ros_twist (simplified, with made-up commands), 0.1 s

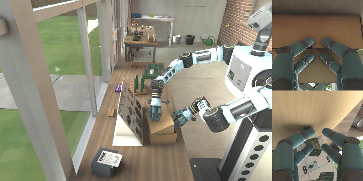R 552 20 135, 6 52 -85, -19 84 50, 13, tips 18 -13 130, 19 17 131, -19 16 131, -19 -16 131. L 421 -7 90, 76 10 -65, -14 99 0, 16, tips 19 16 131, 19 -16 131, -19 -16 131, -19 15 131. Base. Camera 657 891 864, 2 -86 -51, -100 -3 2

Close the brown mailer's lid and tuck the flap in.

right_twist: {linear: {x: 0.001, y: -0.003, z: -0.004}, angular: {x: 0.01, y: 0.04, z: -0.04}}
right_gripper: {position: 0.019}
right_thumb: {thumb_x: 0.001, thumb_y: -0.013, thumb_z: 0.004}
right_index: {index_x: 0.000, index_y: 0.000, index_z: 0.000}
right_middle: {middle_x: 0.000, middle_y: 0.000, middle_z: 0.000}
right_ring: {ring_x: 0.000, ring_y: 0.000, ring_z: 0.000}
left_twist: {linear: {x: 0.000, y: 0.000, z: 0.000}, angular: {x: 0.00, y: 0.00, z: 0.00}}
left_gripper: {position: 0.016}
left_thumb: {thumb_x: 0.000, thumb_y: 0.000, thumb_z: 0.000}
left_index: {index_x: 0.000, index_y: 0.000, index_z: 0.000}
left_middle: {middle_x: 0.000, middle_y: 0.000, middle_z: 0.000}
left_ring: {ring_x: 0.000, ring_y: 0.000, ring_z: 0.000}
cmd_vel: {linear: {x: 0.000, y: 0.000}, angular: {z: 0.00}}
